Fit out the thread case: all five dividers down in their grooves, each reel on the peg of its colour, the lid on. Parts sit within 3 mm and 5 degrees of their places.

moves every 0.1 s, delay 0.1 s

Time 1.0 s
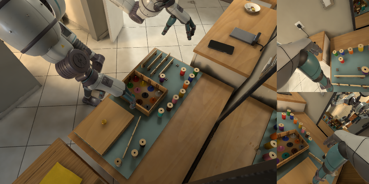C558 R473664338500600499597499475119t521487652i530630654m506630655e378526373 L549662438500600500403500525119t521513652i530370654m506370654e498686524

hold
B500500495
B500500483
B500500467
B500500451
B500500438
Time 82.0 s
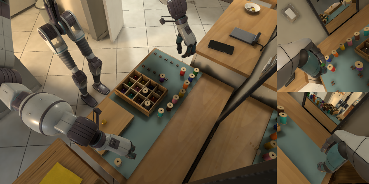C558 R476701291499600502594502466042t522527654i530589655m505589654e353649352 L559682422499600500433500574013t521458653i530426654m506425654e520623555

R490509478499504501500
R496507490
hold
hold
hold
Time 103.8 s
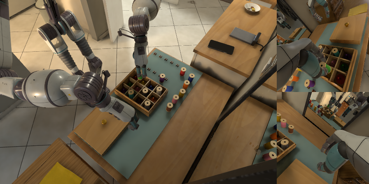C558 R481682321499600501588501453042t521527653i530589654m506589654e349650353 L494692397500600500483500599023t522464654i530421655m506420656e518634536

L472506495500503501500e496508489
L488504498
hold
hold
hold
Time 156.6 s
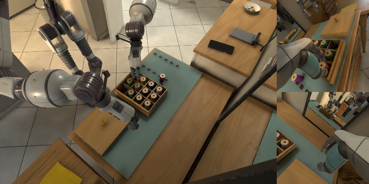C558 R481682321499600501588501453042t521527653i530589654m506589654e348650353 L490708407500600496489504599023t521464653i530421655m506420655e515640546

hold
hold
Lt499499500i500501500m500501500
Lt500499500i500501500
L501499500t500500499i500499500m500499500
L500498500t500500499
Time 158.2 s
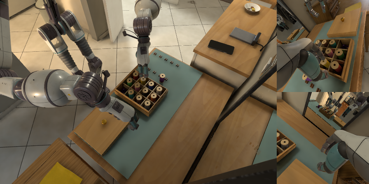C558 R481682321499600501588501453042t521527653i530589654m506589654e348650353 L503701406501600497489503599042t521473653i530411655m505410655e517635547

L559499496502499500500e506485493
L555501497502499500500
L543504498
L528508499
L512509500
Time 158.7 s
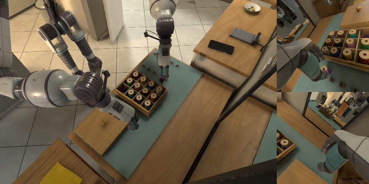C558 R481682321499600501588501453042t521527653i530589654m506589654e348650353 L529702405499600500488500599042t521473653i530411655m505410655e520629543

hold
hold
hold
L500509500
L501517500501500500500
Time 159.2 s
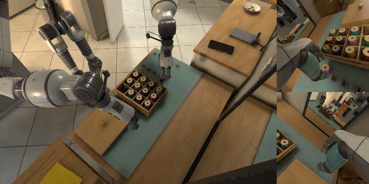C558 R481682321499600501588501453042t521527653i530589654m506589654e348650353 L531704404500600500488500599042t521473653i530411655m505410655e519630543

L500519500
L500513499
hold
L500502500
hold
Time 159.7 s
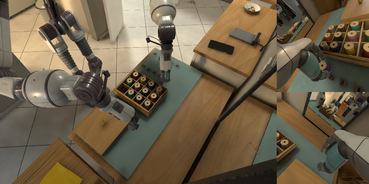C558 R481682321499600501588501453042t521527653i530589654m506589654e349650353 L531711404500600501488499599042t521473653i530411655m505410655e518633541

hold
Lt501492500i500504501m500505500
hold
Lt501491500i500504500
Li500506499m500505500
Li500506499m500505500
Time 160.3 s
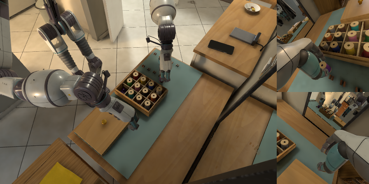C558 R481682321499600501588501453042t521527653i530589654m506589654e348650353 L531711404500600501488499599032t522467653i530414656m506415655e518633541

Li500505500m500505500
Li500505500m500505499
Lt500498499i501505499m501506498
Lt500498499i501506498m501507497
Lt499497499
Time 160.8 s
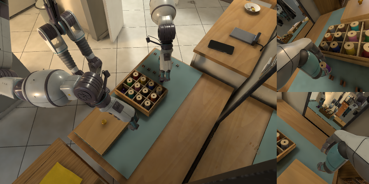C558 R481682321499600501588501453042t521527653i530589654m506589654e348650353 L531711404500600501488499599024t522466654i530421655m506421655e518633541

Lt499494499
Lt500491498i499501500m500502499
L499499500
L499493500
L500484500e504490502
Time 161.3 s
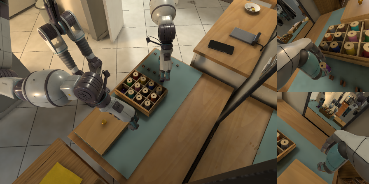C558 R481682321499600501588501453042t521527653i530589654m506589654e348650353 L531711404500600501488499599024t522466654i530422654m506422654e518633541

L501470500
L499461500
L495462498
L487472496
L472485490
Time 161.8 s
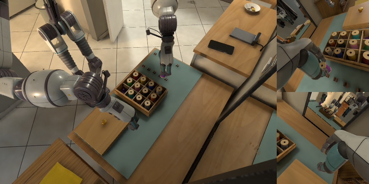C558 R482682321499600501588501453042t521527653i530589654m506589654e349650353 L531698404500600500488500599023t522466653i530422655m506421654e521626543

L459494485e500501488
L450500482e498505484
L448500481500501500500e497507481
L446500481e496510479
L447501482e495511477
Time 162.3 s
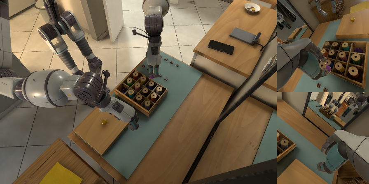C558 R481682321499600501588501453042t521527653i530589654m506589654e349650353 L511692397500600500488499599023t522466653i530422655m506421654e520627537

L447500481e494511475
L447499481e493511473
L447500482e492512472
L450502483e491512472
L462503486e492510478
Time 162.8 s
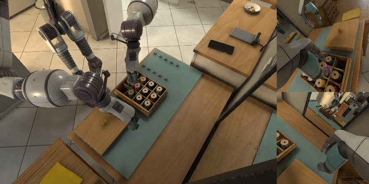C558 R482682321499600501588501453042t521527653i530589654m506589654e349650353 L486692389500600500489500599023t522466653i530422655m506421654e517633524

L477505492e494507486
L489505497
hold
hold
hold
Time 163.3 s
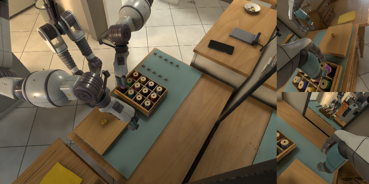C558 R481682321499600501588501453042t521527653i530589654m506589654e349650353 L472694384500600501489499599023t522466653i530422655m506421654e514636517

L501505501499500501500
L501511501498500502500
L501515501498500502500
L501515500
L501514500
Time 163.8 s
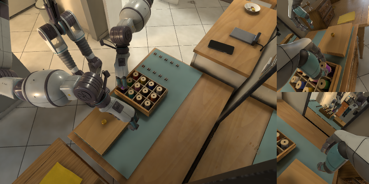C558 R481682321499600501588501453042t521527653i530589654m506589654e348650353 L472697384498600499489501599023t522466653i530422655m506421654e514639519

L500514500
L500515500
L500516500
L500516500
L500514500e498504500
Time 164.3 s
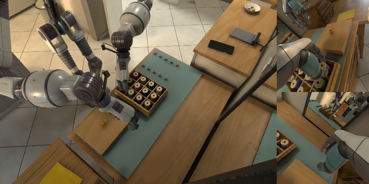C558 R481682321499600501588501453042t521527653i530589654m506589654e348650353 L473705384497600499489501599023t522466653i530422655m506421654e512643519

L500509501
hold
hold
Lt499497500i500499500m500499501
Lt499495500i500498500
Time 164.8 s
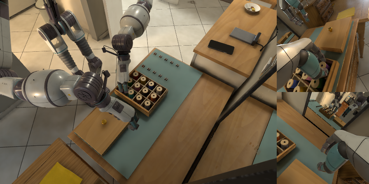C558 R481682321499600501588501453042t521527653i530589654m506589654e348650353 L473709384498600498489501599023t522465653i530422655m506421654e511644519

Rt500496501i500506502m500502501 Lt499493500m499499501
Rt500484502i501520503m500513502 Lt499492499m499501500
Rt500474502i503528502m502527502 Lt500492498i499502500m500503499
Rt500466498i504532497m503532500 Li499505499m501505498
Rt500475496i503521496m503527498
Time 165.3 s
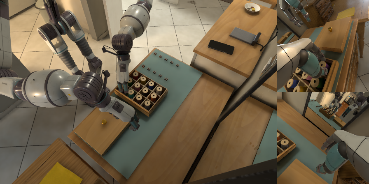C558 R481682321499600501588501453073t521512656i531608658m506603657e348650353 L472709384497600498489501599024t522463654i530419655m505419656e511644519

hold
Ri500504499 Lt499500499i501503500m500503499
Li501504499m501504498
Rm500501500 Lt499499498i501505499m501505498
Lm501506498
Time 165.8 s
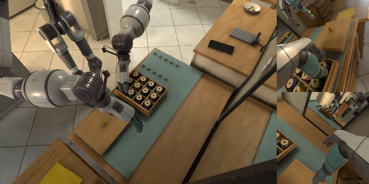C558 R481682321499600501588501453119t521487652i534630654m509629655e348650353 L473709384497600498489501599024t521465653i530421655m506420655e511644519

Rt500509502i500497501m500497500 L500500500t500498499i500502499m500502499
Rt500512502i500493501m500493500 L500499500t500499501i500498501m499499501
R498500501500503500500t500514501i500490501m500490500 Lt500499501m499498501
R493500502499507500500t500512500i500490500m500489500 L500498500t500500501i500498500m500498500
R483500506499513500500t500509500i500490500m500489500e485501500 Lt500501500i499498500m500498500
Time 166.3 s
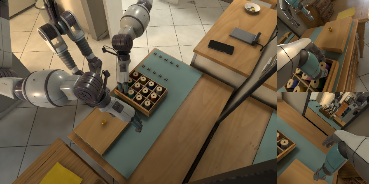C558 R481682321499600501588501452104t521498654i533622655m509623655e348650353 L473708384497600498489501599026t521466653i531420655m506420655e511644519

R470500510500518500500t500509500i500490500m500489500 L500498500t500502500
R460506513500520500500t500510500i500490500m500490500 L499495500t500505500i500495500m500495500
R455518515500520501500t500511500i500490500m500489500 L499488500t500507500i500492500m500492500
R456530514500520501500t500510500i500489500m500489500 L500478501
R459539513500519501500t500509500i500489500m500489500 L502466501500499500500
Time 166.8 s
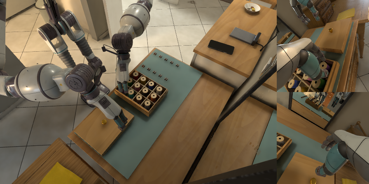C558 R466685326499600500570501429072t521514654i533606655m509606655e335653355 L472706384497600498489501599036t521471654i530415655m506414655e512643519

R466540511500518501500t500508500i500489500m500489500 L508459507500497500500e511479505
R477533508500515501500t500507500i500494500m500495500 L515458516501493500500
R488520504500511501500t500502500i500495500m500495500 L524463526501490500500
R496510502t500503500i500496500m500496500 L529470532501488500500
Rt500504499i500495499m500496499 L534480537501487500500e509486537
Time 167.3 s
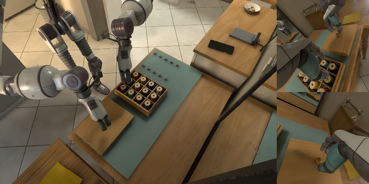C558 R451701330500600501547501412047t521525654i533593655m509593655e324660361 L478687390498600498480501598043t521474654i530411655m506410655e517634525

Rt500501500i500498500m500499500 L535490539501487500500t501500500e506489540
L537498540501486500500e504492542
Rt500499500 L536501540501486499500e501494541
L537501541501486499500e500494541
Rm500499500 L537499540501486499500e499492540
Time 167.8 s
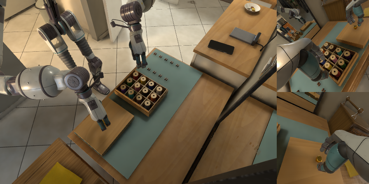C558 R451702331499600500546501411042t521527653i533589655m509590655e324660361 L494682407498600498460501592043t521474654i530411655m506410655e519630546

R500500500 L536500541502486500500e498492538
L535500539501486500500e496492536
L530500533501488500500e496493530
L521500523501491499500e497495519
L511501512501494499500e499497509
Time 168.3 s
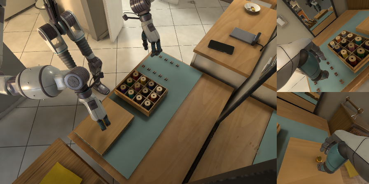C558 R451701331499600500546501411042t521527653i533589655m509589655e324660361 L514682429499600499437500578043t522474654i530411655m506410655e518626565

L504500504e500499502
hold
hold
hold
hold
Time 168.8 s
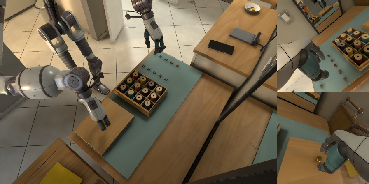C558 R451702330499600500546501411042t521527653i533589655m509589655e324660361 L516682432500600500433500575043t522474654i530411655m506410655e518625568

R500512499e499501501
R499522498500501500500e498504503
R499524498
R500516499
R500507500
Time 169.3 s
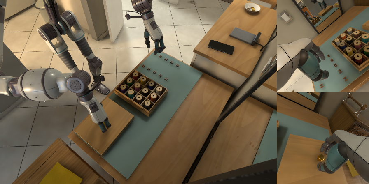C558 R451708330499600501545501411042t521527653i533589655m509589655e324662362 L516682433500600500433500575043t522474654i530411655m506410655e518625568

hold
hold
R500501500
R500501500
hold
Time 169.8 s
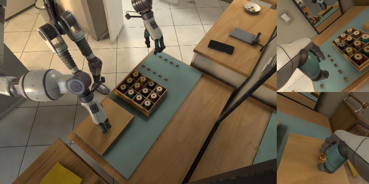C558 R451710330499600500545501411042t521527653i533589655m509589655e324662363 L516682433500600500433500575043t522474654i530411655m506410655e518625568

Rt500503500i500495500m500496500
Rt500505500i500494500m500495500
Ri500494500m500495500
Rt500504500i500494500m500495500
Rt500504500i500494500m500495500
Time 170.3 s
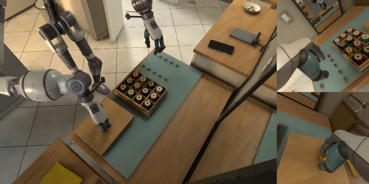C558 R451710330499600500545501411032t521531653i533583655m509584655e324662363 L516682433500600500433500575043t522474654i530411655m506410655e518625568

Rt500504500i500494500m500495500
Rt500504500i500494500m500494500
Rt500504500i500493500m500495500
Rt500501500i500499499m500494500
Rt500499500m500494500
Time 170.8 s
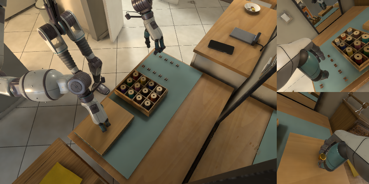C558 R451710330499600500545501411020t522535653i534576656m509576655e324662363 L516682433500600500433500575043t522474654i530411655m506410655e518625568

Rm500494500
Rt500507499i499494499m500498499
Rt501517496i499489498m499494496
Rt502523494i498487497m499492495
Ri498488496
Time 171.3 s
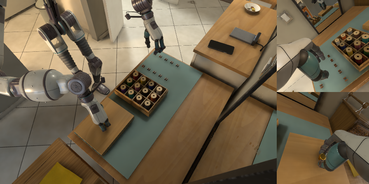C558 R451710330499600500545501411018t521536653i534576655m509572655e324662363 L516682432500600500433500575043t522474654i530411655m506410655e518625568

R500497500t502521494i498487496m500492497
R500492500
R500483500t502522493i497486495m500492496
R500472500t503525491i497485494m499491495
R500463500t503528490i496483494m499489495
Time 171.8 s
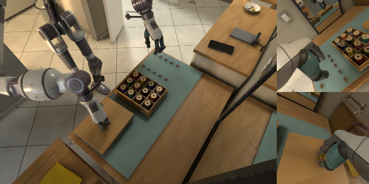C558 R451706330499600500545501411014t521538653i534575655m509570654e324662362 L517682432500600500433500575043t522474654i530411655m506410655e518625568

R501460500t504529489
R502465500500497500500i496482494e502486490
R503474503500492500500t503528490i497481493 L500501500
R507482507500487500500
R512492514501484500500
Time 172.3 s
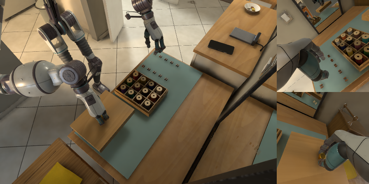C558 R452690331499600500551500414013t522539653i535576656m508569653e324656358 L517682432500600500433500575043t522474654i530411655m506410655e518625568

R518497520501481500500
R522499523501480500500
R525498525500480499500i495480492m500492496
R525499526501481499500
R525499526501481499500
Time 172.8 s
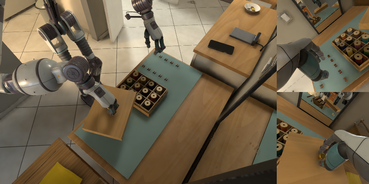C558 R462689341499600500577501436012t521539653i536575655m509568653e328655357 L517682432500600500433500575043t522474654i530411655m506410655e518625568

R524499525501480500500
R524499526500480500500m499493497
R525498525500480499500e518498498
R525499527501480499500e520499498
R525499525501481499500e521499499
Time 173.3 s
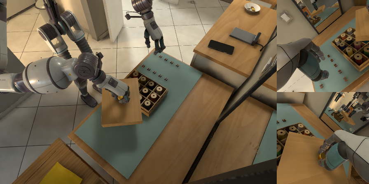C558 R474689355498600500594501466012t521539653i536575655m508568653e337656356 L516682432500600500433500575043t522474654i530411655m506410655e518625568

R524500526501481500500
R525498525501480499500t505528490i494479492m500494497
R524499526501480500500
R524499526501481500500
R525498526501481500500
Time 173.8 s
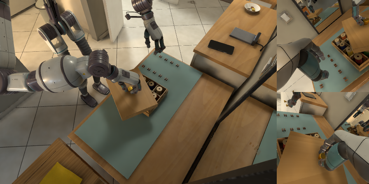C558 R487689368498600500600502501012t521539653i534576656m508568653e349655356 L516682432500600500433500575043t522474654i530411655m506410655e517625568

R525499525501481499500
R523499524501480499500
R520499521500480499500i496478491m501495498
R515501516500482500500
R509506510500486500500
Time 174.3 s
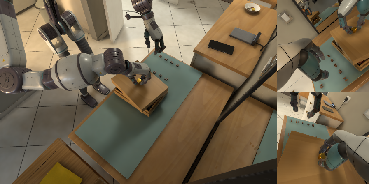C558 R498689379499600500595501531012t521539653i534576656m508568653e364655358 L517682432500600500433500575043t522474654i530411655m506410655e517625568

R504506504501491500500
Rm500496499
hold
R499499500500500500500
hold
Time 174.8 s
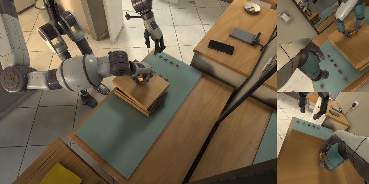C558 R500691381499600500589501545012t522539653i534576655m509568653e368655360 L516682432500600500433500575043t522474654i530411655m506410655e517625568

R501500500499499500500
R502499499497497500500
R502501499495496500500
R501504499494496500500
R501505500495497500500
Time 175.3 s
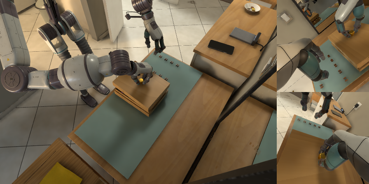C558 R501692381499600495587503549012t522539653i534576655m509568654e369654359 L517682432500600500433500575043t522474654i530411655m506410655e517625568

hold
hold
Rt502528490i496477491m500497499
hold
R500500500
